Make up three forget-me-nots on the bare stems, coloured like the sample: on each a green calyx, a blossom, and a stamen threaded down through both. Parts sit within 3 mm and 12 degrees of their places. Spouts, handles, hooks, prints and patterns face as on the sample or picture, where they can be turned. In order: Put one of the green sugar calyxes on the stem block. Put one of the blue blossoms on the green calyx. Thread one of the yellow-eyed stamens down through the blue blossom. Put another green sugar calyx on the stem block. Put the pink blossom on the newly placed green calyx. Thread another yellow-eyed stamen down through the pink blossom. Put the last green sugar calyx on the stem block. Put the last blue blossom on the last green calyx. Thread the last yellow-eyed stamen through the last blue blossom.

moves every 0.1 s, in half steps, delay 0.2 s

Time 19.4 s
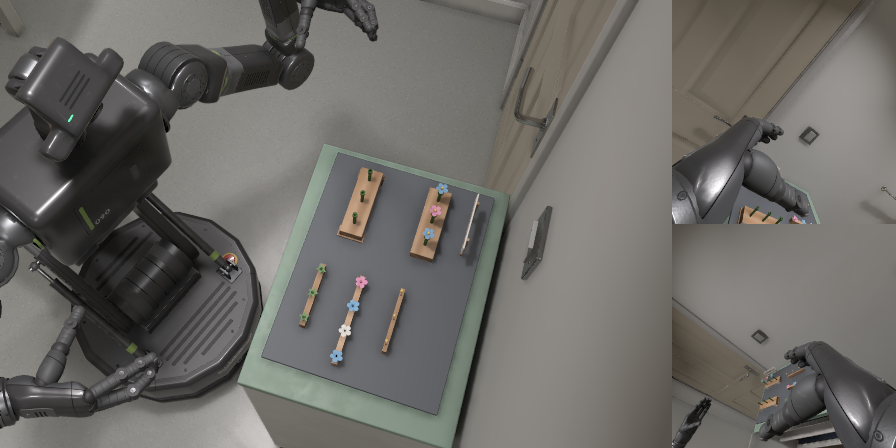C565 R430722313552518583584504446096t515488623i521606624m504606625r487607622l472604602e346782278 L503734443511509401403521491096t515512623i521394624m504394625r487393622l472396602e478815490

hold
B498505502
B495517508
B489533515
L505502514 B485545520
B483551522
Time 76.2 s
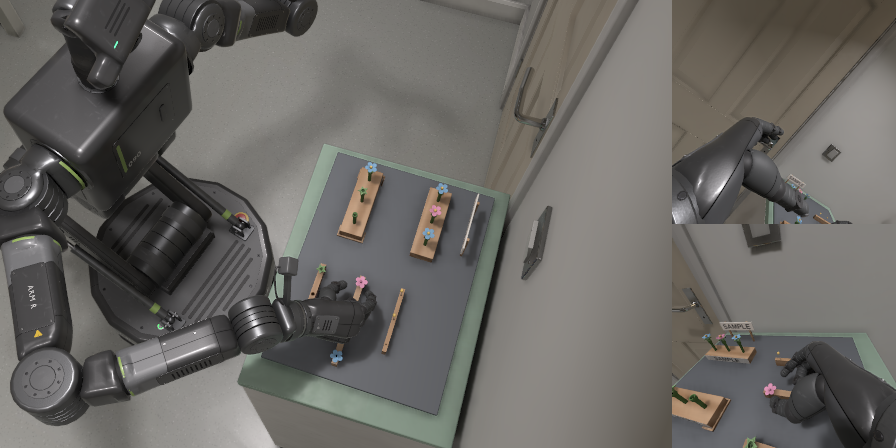C565 R511792352530570564592497461020t515523624i515571626m506544574r490540566l479539559e399758305 L509734481519509402404521483096t515512623i521394624m504394625r487393622l472396602e479815526

R501504504t500502500i500498500
R503512510
R506520518e513498505
R508522521500502500500
R507518520
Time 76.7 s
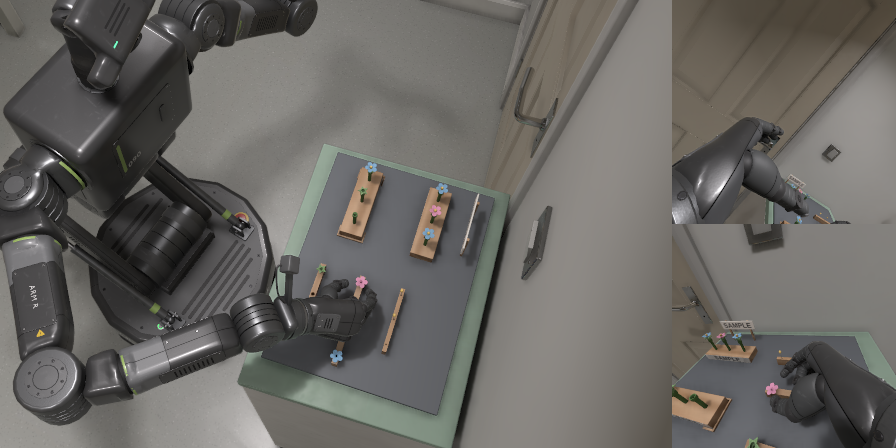C565 R512793353530570564592497461017t515524624i515569626m506544574r490540566l479539559e400759305 L508734481519509402404521483096t515512623i521394624m504394625r487393622l472396602e479815526

R504516517
R501508509
hold
R499498498
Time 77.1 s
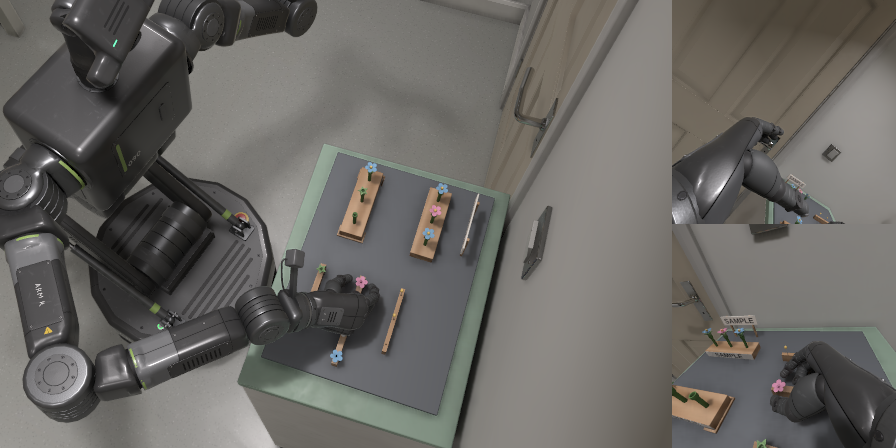C565 R514797357530570564592497460017t515524624i515569626m506544574r490540566l479539559e403759306 L509735481519509402404521483096t515512623i521394624m504394625r487393622l472396602e479815525

Rt500503500i500496500
Rt500505500i500494500
Ri500494500
Rt500505500i500493500
R497498500t500504500i501493500
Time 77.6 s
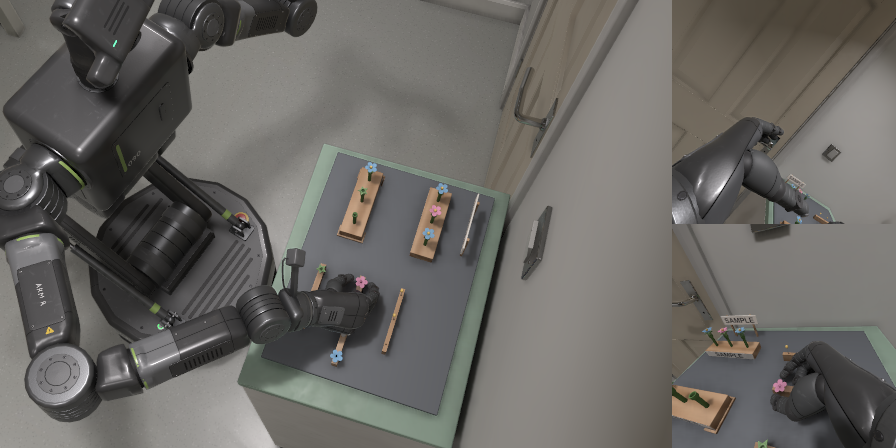C565 R514797357530570564592497460013t515527624i515566626m506544574r490540566l479539559e404759306 L509735481519509402404521483096t515512623i521394624m504394625r487393622l472396602e479815525

Rt500502499i500496499
Rm500500499r500500499l500500499
Rm500500498r500500498
hold
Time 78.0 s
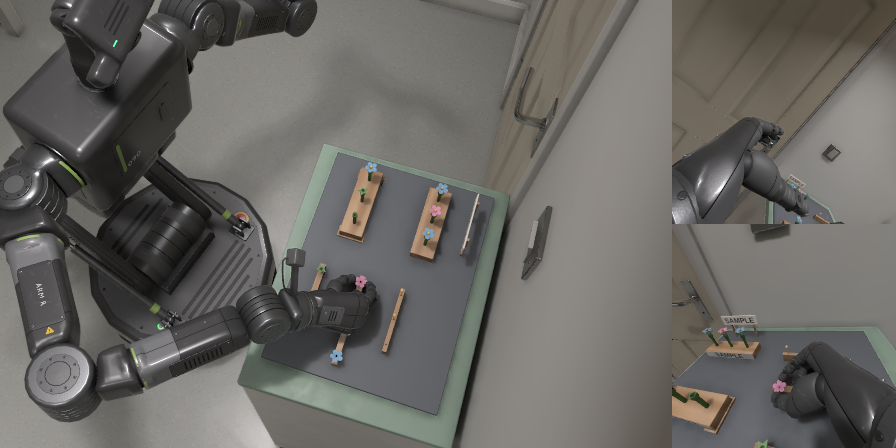C565 R514797357531570564591497460009t515529625i515562627m506544574r490540566l479539559e404759306 L509734481519509402404521483096t515512623i521394624m504394625r487393622l472396602e479815525

Rm500500498l501500499
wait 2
R499496498
R498492497
R498486497
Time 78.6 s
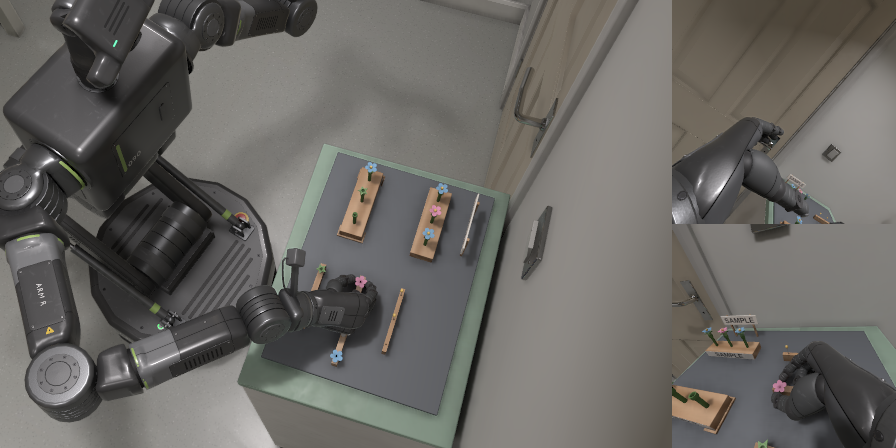C565 R514797357530570564592497460009t515529624i515562626m507544572r490540564l479539558e404759306 L509735481519509402404521483096t515512623i521394624m504394625r487393622l472396602e479815525

R497478500
R497464510500502500500
R494454522500504500500
R490454544501516502500e509476506
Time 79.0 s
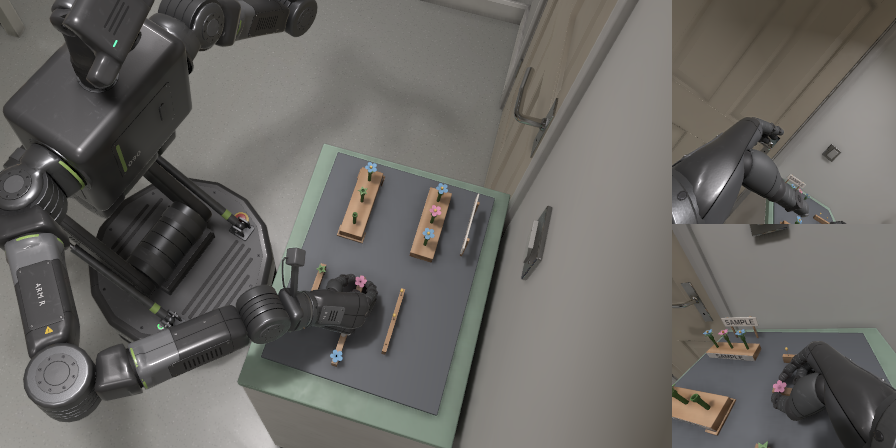C565 R514795357531570564591497460010t515528624i515562626m507544572r490540564l479539558e403758306 L509734481519509402404521483096t515512623i521394624m504394625r487393622l472396602e479815525

R485464562500530503500e519480509
R482470582500538503500
R482470592500542500500
R482474592500542500500
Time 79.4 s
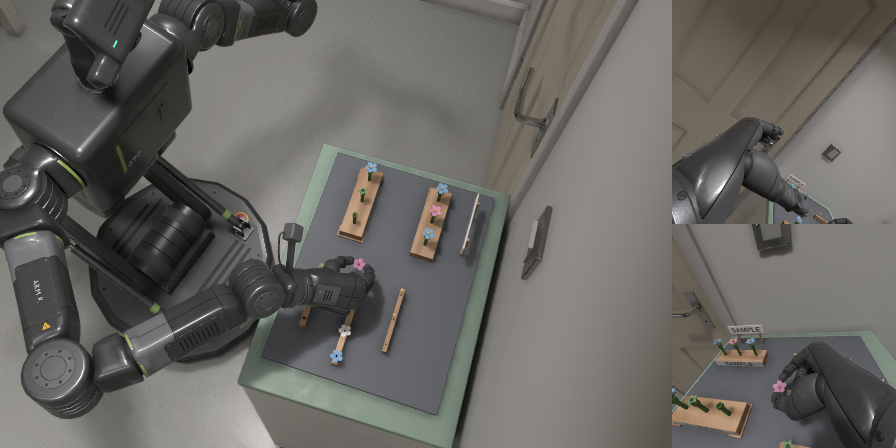C565 R513788364535571561587498451010t515528624i515562626m507544572r490540564l479539558e405754307 L509735481519509402404521483096t515512623i521394624m504394625r487393622l472396602e479815525

R483480586500542500500
R484484580500540500500
R484488578501536502500
R487490561501528502500
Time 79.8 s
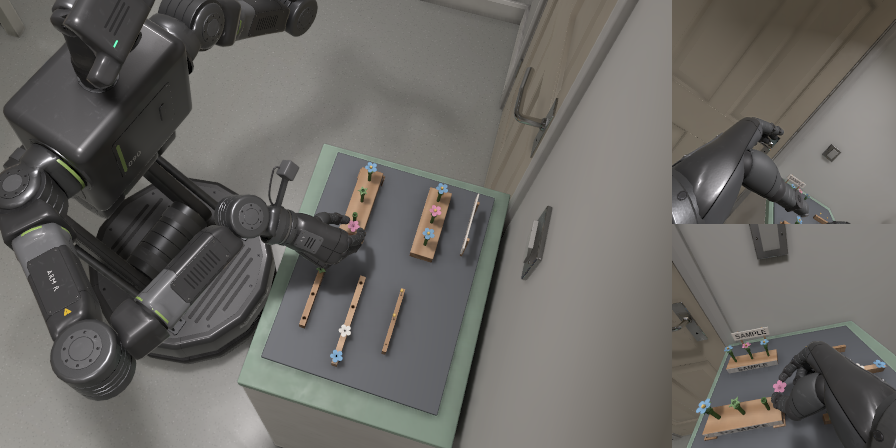C565 R510783380550571549571498430010t515528624i515562626m507544572r490540564l479539558e417750314 L509734482519509402404521483096t515512623i521394624m504394625r487393622l472396602e479815526

R490494541501520502500
R494498516
R496498505500504500500
hold
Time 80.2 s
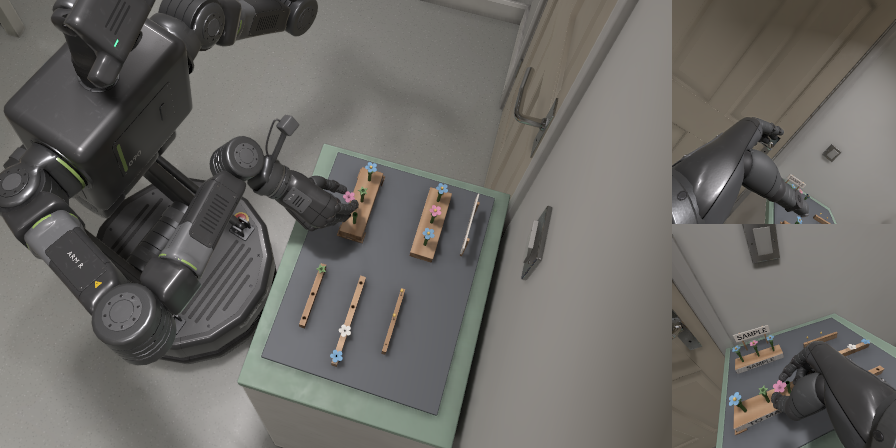C565 R508782393559571538556499417010t515528624i515562626m507544572r490540564l479539558e430746325 L509735482519509402404521483096t515512623i521394624m504394625r487393622l472396602e479815526

hold
hold
hold
hold
hold
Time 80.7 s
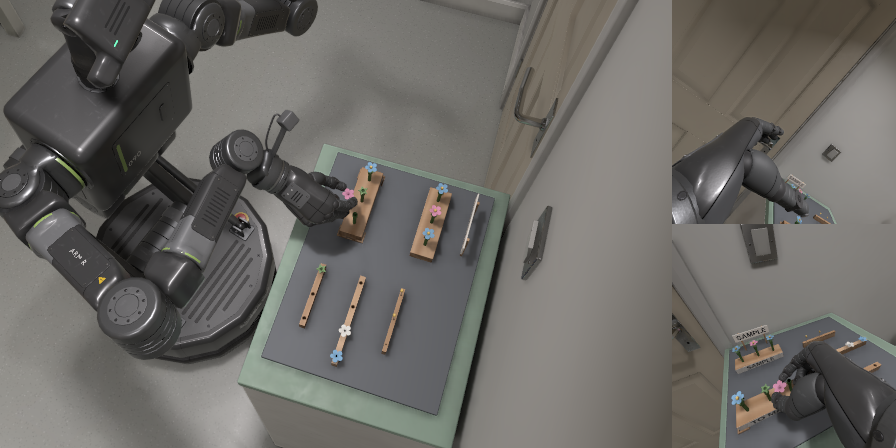C565 R508781393559571537554499416010t515528624i515562626m507544572r490540564l479539558e432746326 L508734482519509402404521483096t515512623i521394624m504394625r487393622l472396602e479814526

R505500504500500497500
R514500510500502493500
R524502517499502488500
R530500521500502486500
R524502517502502489500
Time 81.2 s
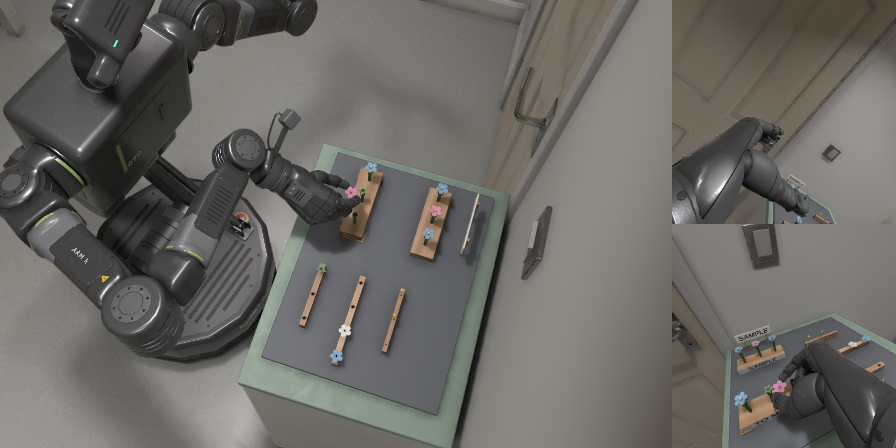C565 R510782395561570537554497416010t515528624i515562626m507544572r490540564l479539558e433746327 L508734481519509402404521483096t515512623i521394624m504394625r487393622l472396602e479814526

R514504510
R504508502500500497500
R500508500
R497508500
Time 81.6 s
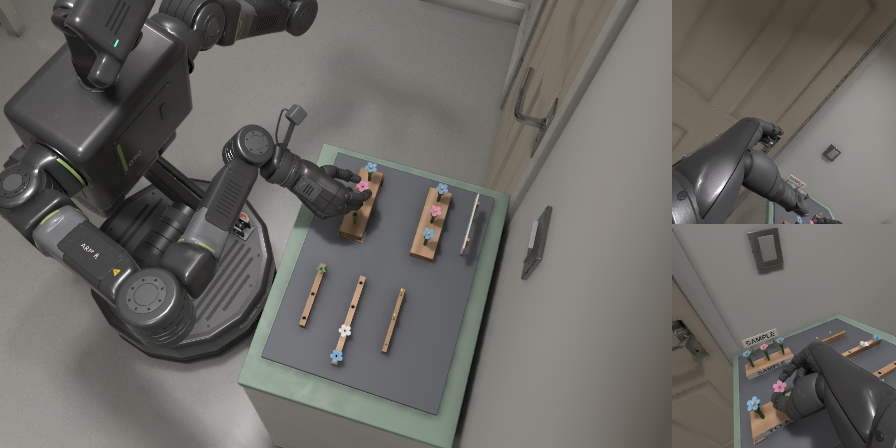C565 R515783398566566536553494415010t515528624i515562626m507544572r490540564l479539558e436748331 L509735482519509402404521483096t515512623i521394624m504394625r487393622l472396602e479814526

R499506498
R497504500
hold
hold
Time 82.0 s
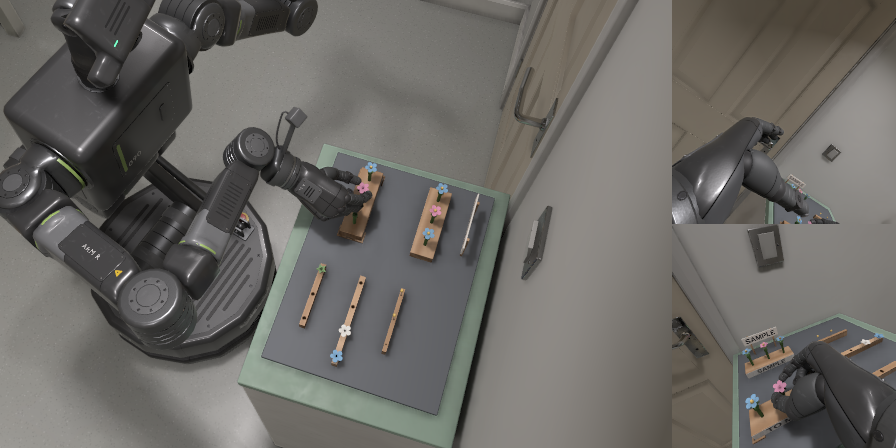C565 R515784398566566537553494415010t515528624i515562626m507544572r490540564l479539558e437749331 L508734481519509402404521483096t515512623i521394624m504394625r487393622l472396602e479814526

hold
R497502500
R499504498t500501500i500498499r500500499
Ri500499500r500500499
R499500498t500499500i500501500r500500501
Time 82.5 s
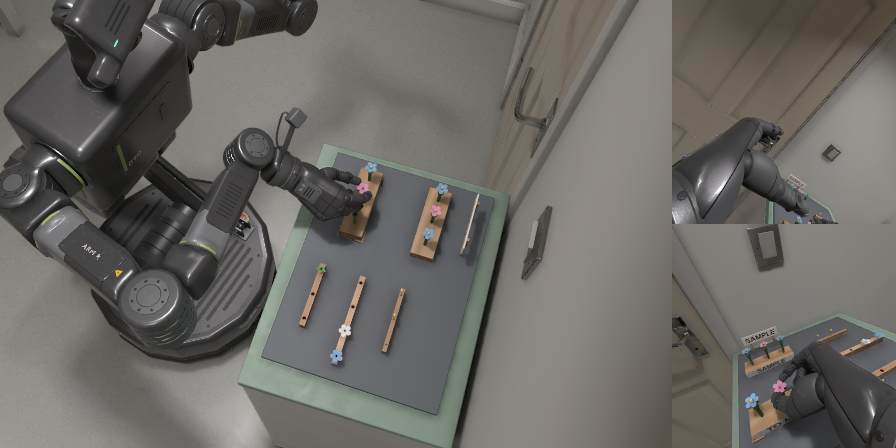C565 R515785398566566537553494415010t515528624i515562626m507544572r490540564l479539558e437750331 L508734482519509402404521483096t515512623i521394624m504394625r487393622l472396602e479814526

Rt500499500i500502500r500500501
Rt500498500i500502500
Rt500497500i499503500
Rt500495500i499508500m500500501l500500501
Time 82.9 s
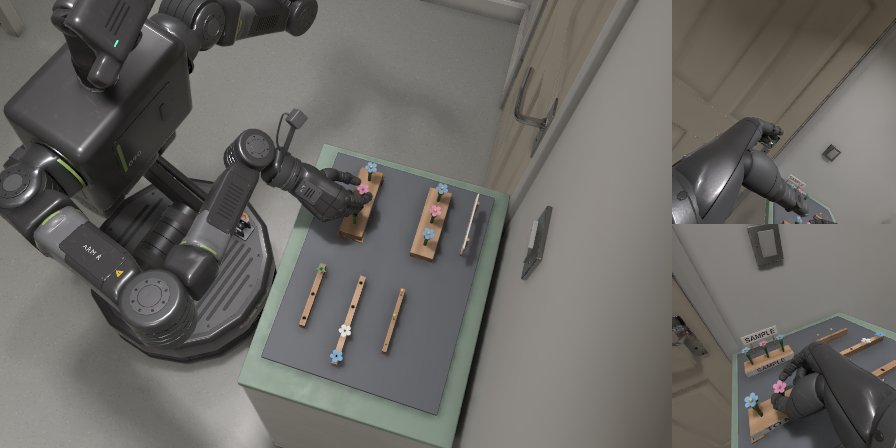C565 R515785398566566537553494415012t515527624i515563626m507544572r490540564l479539558e437750331 L509734482519509402404521483096t515512623i521394624m504394625r487393622l472396602e479814526

Rt500497500i500506500r500500501
Rt500499500m500500502l500500501
Rt500501500r500500501l500500501
hold
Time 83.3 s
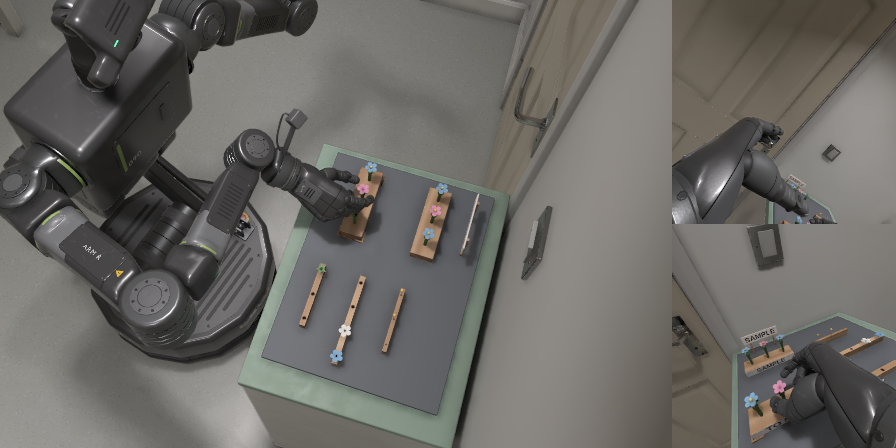C565 R515785398566566537553494415019t515523624i515570626m507544573r490540565l479539558e437750331 L509734482519509402404521483096t515512623i521394624m504394625r487393622l472396602e479814526

Rl500500501
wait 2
R491490494
R485482489i500498500
R483476470t500502500
R488480449
R500490421503498500500t500501500
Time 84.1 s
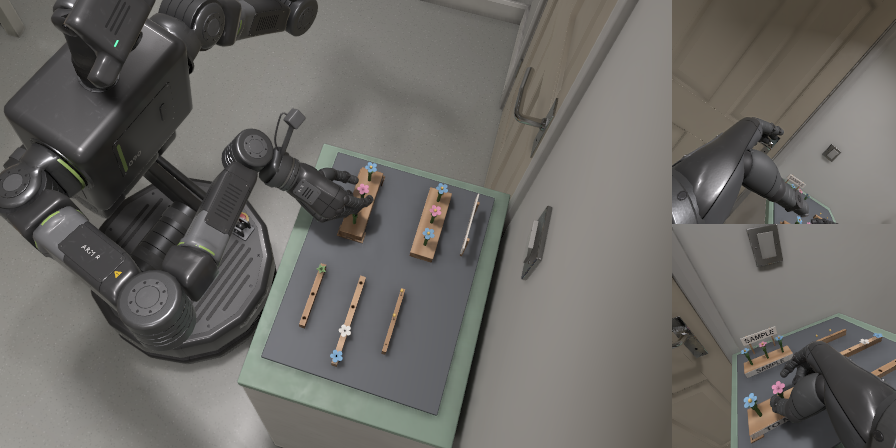C565 R514784397566566537553494415018t515524624i515570626m507544574r490540566l479539560e436749330 L509735482519509402404521483096t515512623i521394624m504394625r487393622l472396602e479814526

R511500401
R519508388503498500500e431514441
R519510386503496500500e431514448
R519512386503496500500e433516454
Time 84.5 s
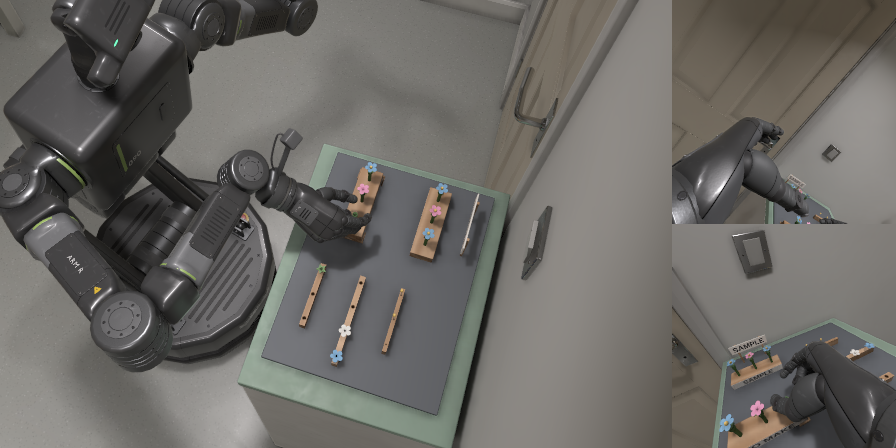C565 R514782384565566538554495416016t515525624i515568626m507544574r490540566l479539560e427750321 L508734482519509402404521483096t515512623i521394624m504394625r487393622l472396602e479814526

R517514387504498502500e437518459
R517516390506498501500e446518470
R518520391
R516520395503498500500
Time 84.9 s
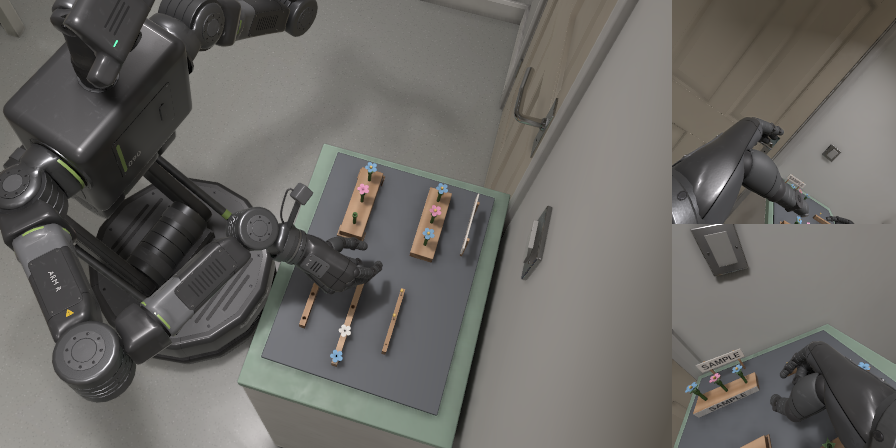C565 R518785362564565540556497417016t515525624i515568626m507544574r490540566l479539560e414753312 L508734481519509402404521483096t515512623i521394624m504394625r487393622l472396602e479815525

R516518405503498500500
R510512429
R506506454502498499500
R500500480
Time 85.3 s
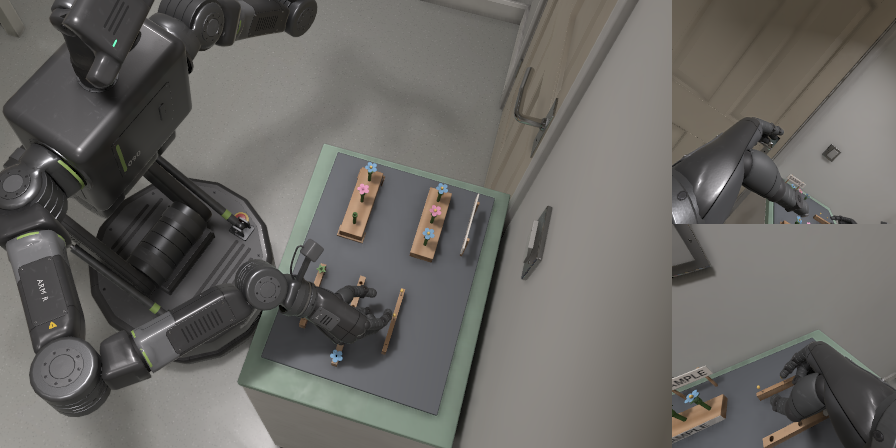C565 R521789343563565543557500418016t515525624i515568626m507544574r490540566l479539560e406756307 L509735481519509402404521483096t515512623i521394624m504394625r487393622l472396602e479815525

hold
R497498500
hold
hold
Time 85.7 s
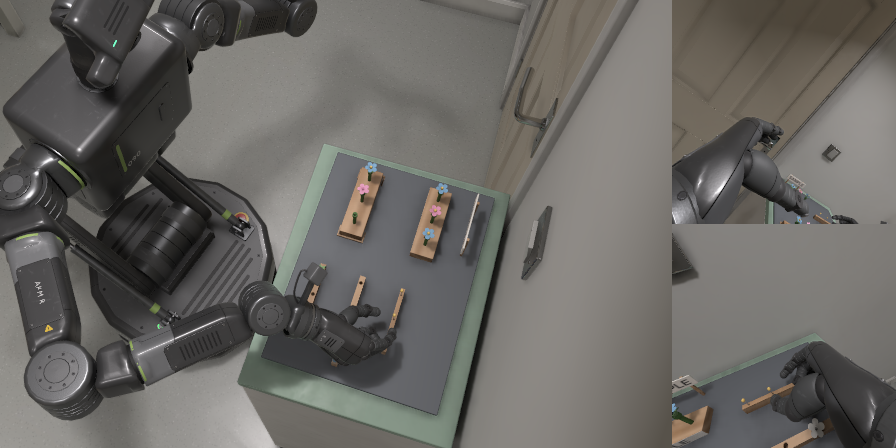C565 R522790337563564544558500418016t515525624i515568626m507544574r490540566l479539560e404757307 L509735481519509402404521483096t515512623i521394624m504394625r487393622l472396602e479815525

R502502503t500505500i500494500
R509506509
R517512513t500505500i500494500
R519512513t500502500
R518512512t500502500i500496499m500499499r500500499l500500499
R514508512i500499500m500500501r500500501l501500500
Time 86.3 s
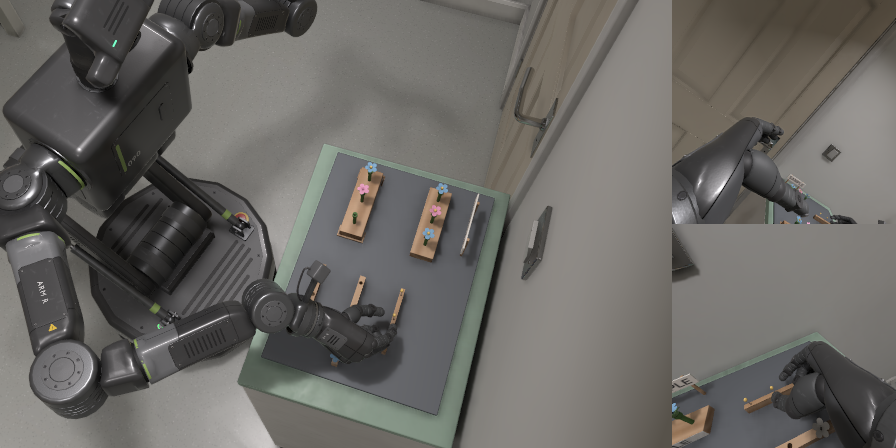C565 R524791338563564544558500418008t515530624i515563626m507544574r490540566l479539560e406758307 L509734481519509402404521483096t515512623i521394624m504394625r487393622l472396602e479815525

R506504505t500502500
Ri500501500
hold
R497498500t500503500i501496500
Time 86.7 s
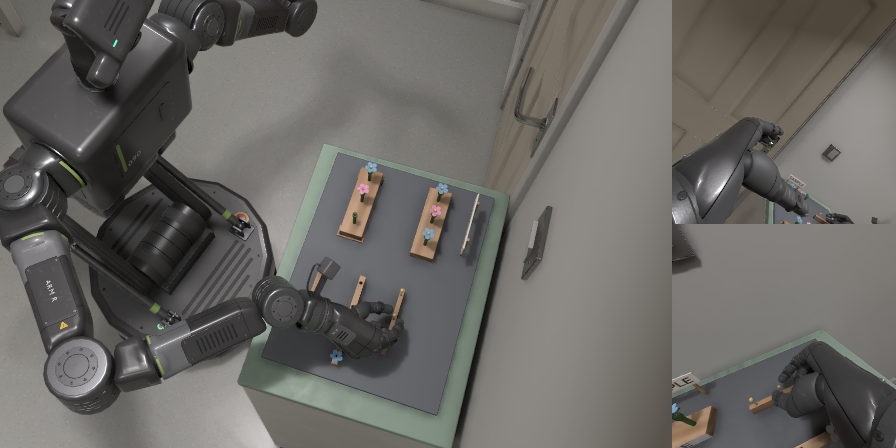C565 R527793340563564544558500418006t515532624i515561626m507544574r491540566l479539559e410759309 L509735481519509402404521483096t515512623i521394624m504394625r487393622l472396602e479815525

Rt500505500i501495500
Rt500503499i500497499m500499499r500500499
Rt500504499i500497499m500499498r500500498l500500499
Rt500501500i500499500m499500500r499500500l499500500
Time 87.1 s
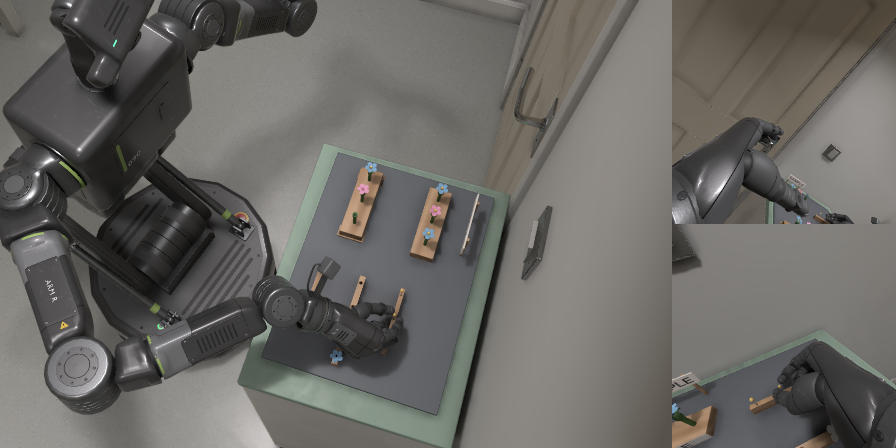C565 R527793340563564544558500418000t515536624i516557626m507544575r491540566l479539560e410759309 L509735481519509402404521483096t515512623i521394624m504394625r487393622l472396602e479815525

Rt500502500i500498500m500500499r500500499l500500499
Rt500501500m500500498r500500499
Ri500497499r500501498l500501498
Rt500502499m500500498
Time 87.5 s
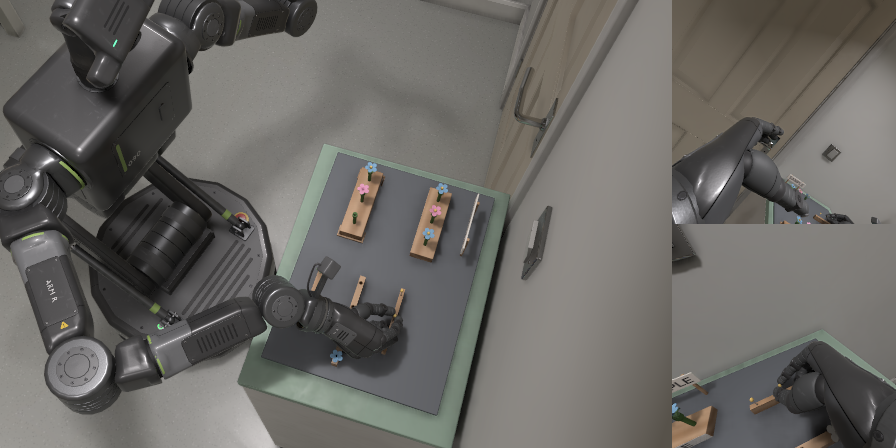C565 R527793340563564544558500418000t515537624i516556625m506544573r490540565l479539559e410759309 L509735481519509402404521483096t515512623i521394624m504394625r487393622l472396602e479815525

hold
Ri500499500r500500499
hold
R497492500t500502500
